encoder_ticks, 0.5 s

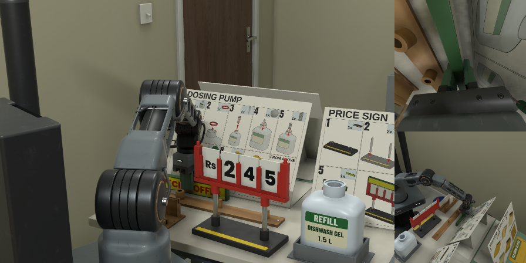R joints -43 61 59 0 60 112, 500 408 27, 0 0 -100, 93 36 0, 17. Torso joints 489. Camera -455 -869 663, 59 76 -29, 79 -62 -2
1561,2743,2719,2049,2732,3320,17,489

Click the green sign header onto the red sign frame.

1592,2586,2883,2049,2722,3294,0,489
